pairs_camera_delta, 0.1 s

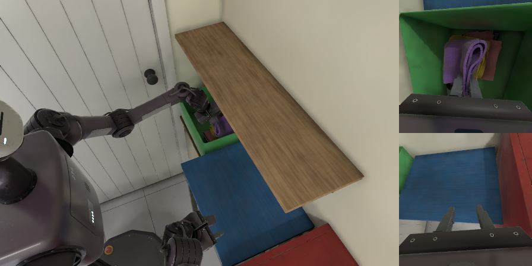R 54 312 854, 57 13 81, 49 74 -47, 46. L 79 -51 1244, 41 43 81, -83 53 14, 11. Base. Camera 1800, -5 -61 -79

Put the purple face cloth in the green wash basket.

R: position x=+0 y=+0 z=+0 rotation rx=+0.1 ry=+0.0 rz=+0.0 | L: position x=-4 y=+4 z=+2 rotation rx=-0.4 ry=-0.7 rz=+0.6 grip=-5 | base forward=+0 left=+0 turn_left=+0.0
